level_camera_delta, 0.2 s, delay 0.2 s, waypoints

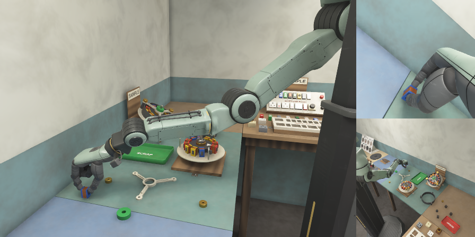R -306 470 697, -23 97 4, -96 -23 15, 7, tips 20 37 149, 21 73 150, 9 53 77, -13 50 69. Base. Camera 512, 0 32 95, 100 0 0

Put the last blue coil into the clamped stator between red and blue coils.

R501480500500500500493t501509498i501493498m500501499r500502498
